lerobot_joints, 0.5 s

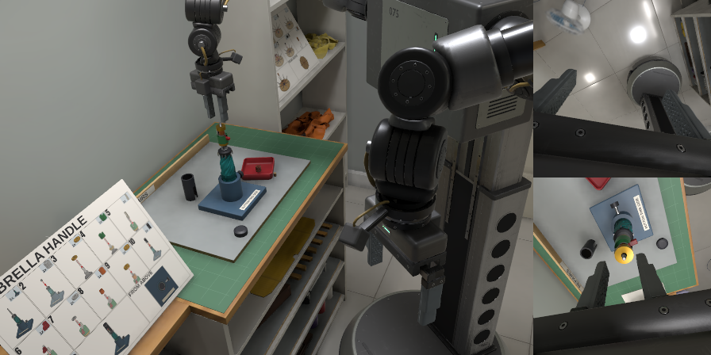R joints 114 47 -120 113 -73 10 -57, 479 -347 299, 0 0 -100, -51 86 0, 36. L joints -36 130 29 112 -65 24 140, 454 441 382, 0 0 -100, 0 -100 0, 110. Torso joints 842. Base. Camera 757 845 902, -26 -79 -56, -92 37 -10
{"right_j1.pos": 114.1, "right_j2.pos": 47.3, "right_j3.pos": -120.2, "right_j4.pos": 113.4, "right_j5.pos": -72.5, "right_j6.pos": 9.9, "right_j7.pos": -57.2, "right_grip.pos": 33, "left_j1.pos": -35.8, "left_j2.pos": 130.4, "left_j3.pos": 29.3, "left_j4.pos": 112.3, "left_j5.pos": -64.6, "left_j6.pos": 24.0, "left_j7.pos": 140.3, "left_grip.pos": 100, "t1.pos": 842.0, "forward.pos": 0.0, "left.pos": 0.0, "turn_left.pos": 0.0}

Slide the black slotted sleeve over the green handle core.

{"right_j1.pos": 115.4, "right_j2.pos": 44.5, "right_j3.pos": -126.2, "right_j4.pos": 96.2, "right_j5.pos": -70.2, "right_j6.pos": 15.8, "right_j7.pos": -88.8, "right_grip.pos": 51, "left_j1.pos": -35.6, "left_j2.pos": 130.3, "left_j3.pos": 29.3, "left_j4.pos": 112.4, "left_j5.pos": -64.7, "left_j6.pos": 24.1, "left_j7.pos": 140.3, "left_grip.pos": 100, "t1.pos": 840.8, "forward.pos": 0.0, "left.pos": 0.0, "turn_left.pos": 0.0}
